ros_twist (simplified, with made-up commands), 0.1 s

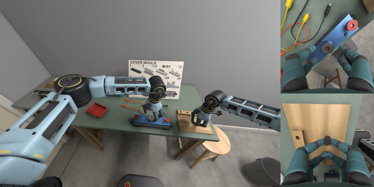R 466 -317 41, 0 0 -100, -100 0 0, 13, tips 18 -14 130, 19 15 130, -19 5 126, -19 -5 127. L 447 -32 113, 0 0 -100, -72 -69 0, 55, tips 19 36 131, 19 -36 131, -19 -36 131, -19 36 131. Base. Camera 135 6 590, 71 7 -70, 10 -100 0

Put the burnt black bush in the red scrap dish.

right_twist: {linear: {x: -0.003, y: 0.002, z: 0.112}, angular: {x: 0.00, y: 0.00, z: 0.00}}
right_gripper: {position: 0.000}
right_thumb: {thumb_x: 0.000, thumb_y: 0.000, thumb_z: 0.000}
right_index: {index_x: 0.000, index_y: 0.000, index_z: 0.000}
right_middle: {middle_x: 0.000, middle_y: 0.000, middle_z: 0.000}
right_ring: {ring_x: 0.000, ring_y: 0.000, ring_z: 0.000}
left_twist: {linear: {x: 0.005, y: 0.141, z: 0.023}, angular: {x: 0.01, y: 0.01, z: 0.17}}
left_gripper: {position: 0.056}
left_thumb: {thumb_x: 0.000, thumb_y: 0.000, thumb_z: 0.000}
left_index: {index_x: 0.000, index_y: 0.000, index_z: 0.000}
left_middle: {middle_x: 0.000, middle_y: 0.000, middle_z: 0.000}
left_ring: {ring_x: 0.000, ring_y: 0.000, ring_z: 0.000}
cmd_vel: {linear: {x: 0.000, y: 0.000}, angular: {z: 0.00}}
